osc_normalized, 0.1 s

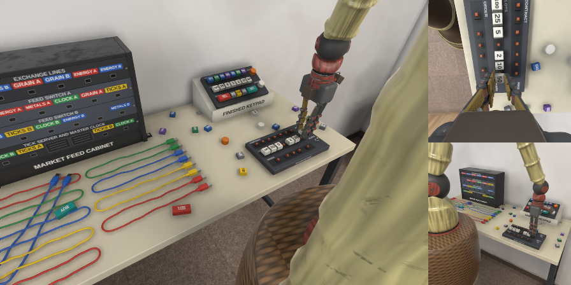R 493 -225 70, 0 1 -100, 97 24 0, 21. Base. Camera -57 274 570, 72 -24 -65, -29 -96 3

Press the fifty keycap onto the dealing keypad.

[0.003, 0.003, -0.016, 0.000, 0.000, 0.000, 0.77, 0.000, 0.000, 0.000]
